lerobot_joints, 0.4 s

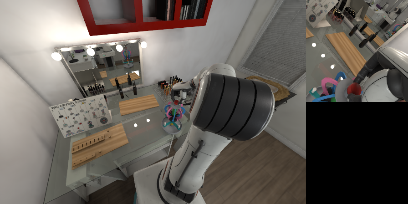R joints 45 2 114 24 67 -108, 485 -234 339, 0 0 -100, 91 41 0, 12, tips 22 44 176, 22 91 177, 10 63 90, -14 59 81, -31 59 73. Torso joints 557. Base. Camera 18 127 872, 68 -25 -69, -34 -94 0
{"j1.pos": 44.5, "j2.pos": 1.9, "j3.pos": 113.9, "j4.pos": 23.7, "j5.pos": 66.6, "j6.pos": -108.0, "grip.pos": 9, "thumb_x.pos": 21.8, "thumb_y.pos": 43.6, "thumb_z.pos": 176.0, "index_x.pos": 21.6, "index_y.pos": 91.1, "index_z.pos": 177.4, "middle_x.pos": 9.6, "middle_y.pos": 62.8, "middle_z.pos": 89.9, "ring_x.pos": -14.4, "ring_y.pos": 59.5, "ring_z.pos": 80.5, "little_x.pos": -30.9, "little_y.pos": 59.0, "little_z.pos": 73.0, "t1.pos": 557.4, "forward.pos": 0.0, "left.pos": 0.0, "turn_left.pos": 0.0}

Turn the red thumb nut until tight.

{"j1.pos": 40.1, "j2.pos": -7.6, "j3.pos": 124.3, "j4.pos": 25.0, "j5.pos": 42.7, "j6.pos": -71.4, "grip.pos": 0, "thumb_x.pos": 23.2, "thumb_y.pos": 56.4, "thumb_z.pos": 172.9, "index_x.pos": 23.3, "index_y.pos": 78.9, "index_z.pos": 174.3, "middle_x.pos": 9.6, "middle_y.pos": 63.8, "middle_z.pos": 88.8, "ring_x.pos": -14.8, "ring_y.pos": 60.4, "ring_z.pos": 79.3, "little_x.pos": -30.3, "little_y.pos": 58.9, "little_z.pos": 72.8, "t1.pos": 557.2, "forward.pos": 0.0, "left.pos": -0.2, "turn_left.pos": 0.0}
